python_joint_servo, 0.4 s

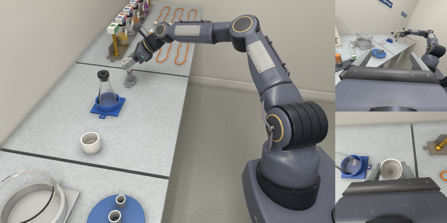R joints -88 -54 -122 53 -21 37 130, 409 -806 101, 70 -25 -67, -33 -94 0, 57. L joints 30 24 2 107 60 87 57, 424 180 260, 15 -99 -7, -96 -16 24, 110. Torso joints 450. Camera 494 124 664, -21 -71 -67, -97 26 4
right.servo_j([-1.530, -0.949, -2.124, 0.929, -0.368, 0.638, 2.269])
right.gripper.move(0.057)
left.servo_j([0.518, 0.422, 0.033, 1.871, 1.043, 1.513, 0.987])
left.gripper.move(0.110)
torso.move(0.450)

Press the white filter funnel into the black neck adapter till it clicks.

right.servo_j([-1.543, -0.810, -2.107, 0.928, -0.346, 0.746, 2.342])
right.gripper.move(0.048)
